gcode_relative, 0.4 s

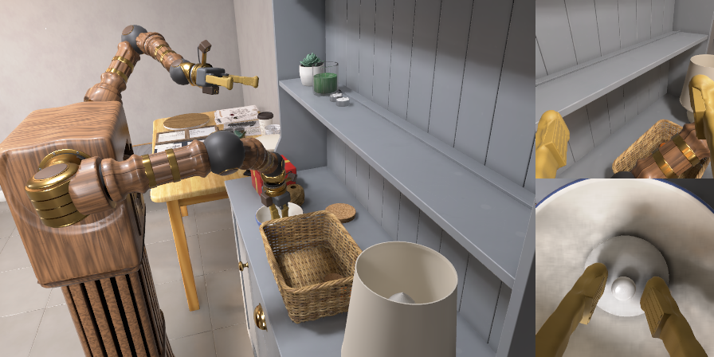R 530 38 47, 9 15 -99, 36 -93 -10, 30. L 458 46 481, 69 -72 -7, -70 -69 21, 100. Camera 294 -1022 736, 17 88 -45, 97 -23 -8

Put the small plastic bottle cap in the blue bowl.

T1 G91 G1 X-0.5 Y-0.8 Z29.8
